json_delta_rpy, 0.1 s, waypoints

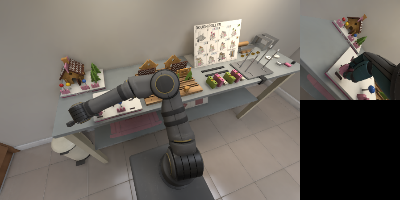R 424 300 923, 7 -8 -99, 100 2 7, 3, tips 13 31 104, 18 47 105, 4 47 105. Base. Head -18 52. Camera 11 136 1472, 59 -19 -79, -31 -95 0

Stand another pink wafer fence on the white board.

{"arm": {"position": {"x": 0.2, "y": -0.3, "z": -2.1}, "rotation": {"roll": 1.6, "pitch": 0.6, "yaw": 0.0}, "grip": 0.00, "thumb": {"thumb_x": 1.9, "thumb_y": 13.2, "thumb_z": -4.9}, "index": {"index_x": -1.2, "index_y": -9.0, "index_z": -3.7}, "middle": {"middle_x": -0.3, "middle_y": -4.5, "middle_z": -2.1}}, "base": {"forward": 0.5, "left": 0.6, "turn_left": 0.0}, "head": {"pan": 0.1, "tilt": -0.3}}
